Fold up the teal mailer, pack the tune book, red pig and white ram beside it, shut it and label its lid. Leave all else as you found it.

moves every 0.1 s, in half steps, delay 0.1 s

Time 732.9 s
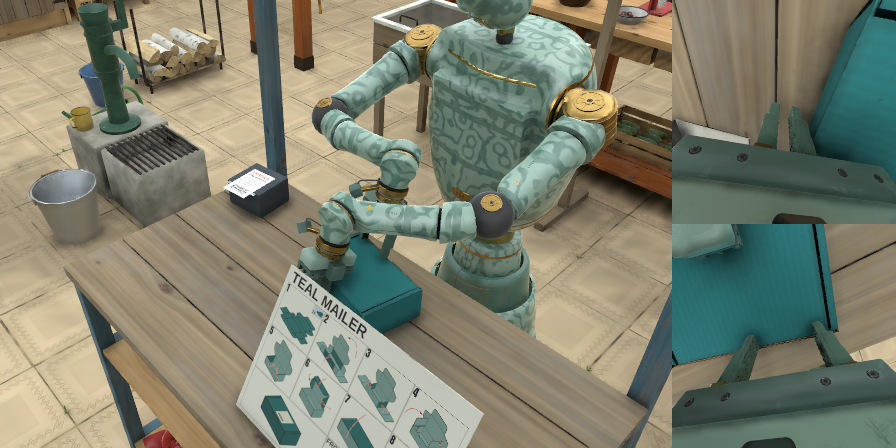C537 R520729528476596487449499586070e495683596 L486742496474595485581530550014e572684496

hold
R499466503503500501470e495478493 L499466498500500500486
R490428508504500505500e487444490 L497434497
R461420527516496517500e481416495 L495422498
R430432550529492529500e479406502 L497426499
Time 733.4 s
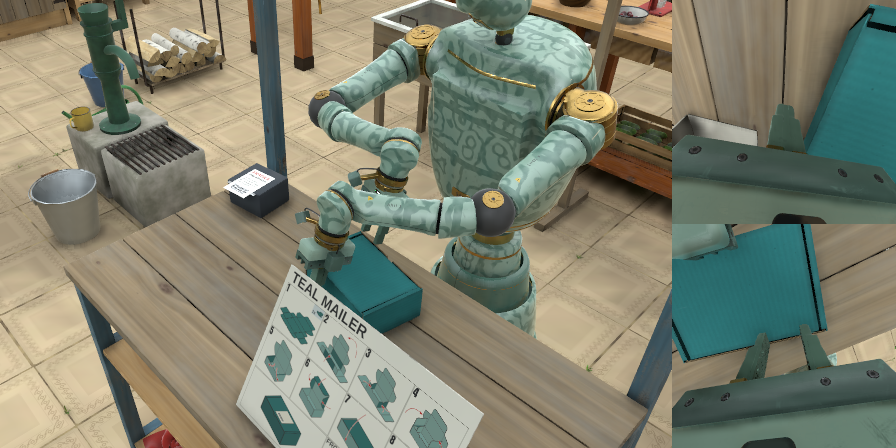C537 R515718530470595493448490585040e492673595 L485730495474595485581531550000e571678494

R409448563537490537500e480402510 L502428504500498500500
R399462570543490541500e487402512 L506432508502496499500
R396470573545492542500e496408510 L515438515504494498500
R398476572546494539500e503418507 L525446524506490498500
R398486572548494539500e507442501 L533458532508488499500
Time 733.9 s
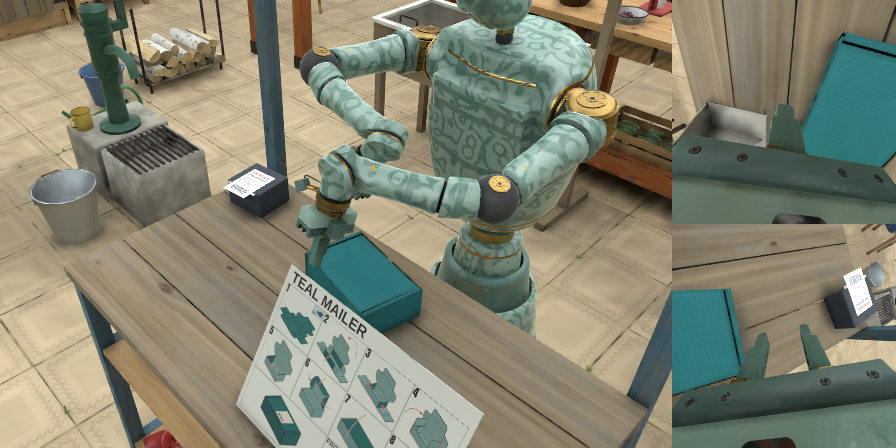C537 R488708549437575522454441567040e489648599 L488713499475596486579529555000e572669490

R398494572548496539500e504472500 L536468535508488499500
R399500570548496539500e500500500 L537478539507486497500
R401506569549496536500e497516499 L538482541509486496500
R403512570549500536500e497528497 L542486543509486496500
R404516567549500536500e497540497 L541486542509486496500
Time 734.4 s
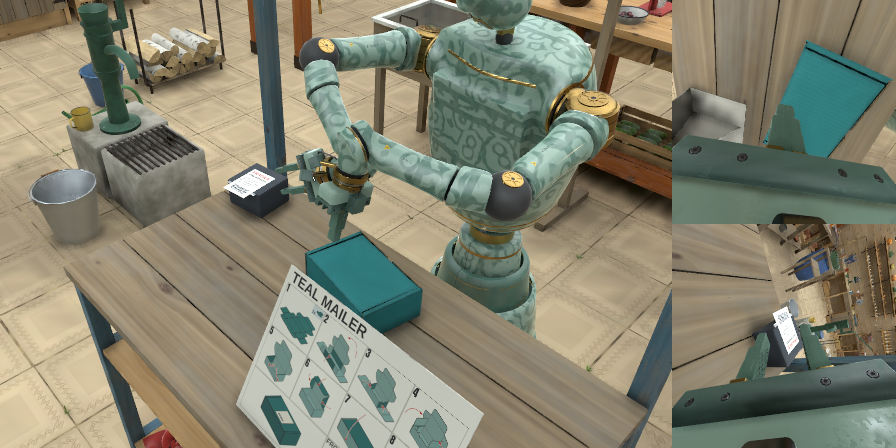C537 R460709568417532546480407529040e489648599 L499706509478597490571523566000e576665486

R405516565549500536500e496554500 L541484542510486498500
R415516561546502533500e494564502 L537486539507486497500
R451510538530502520500 L523492525506490498500
R484504513
L504500500
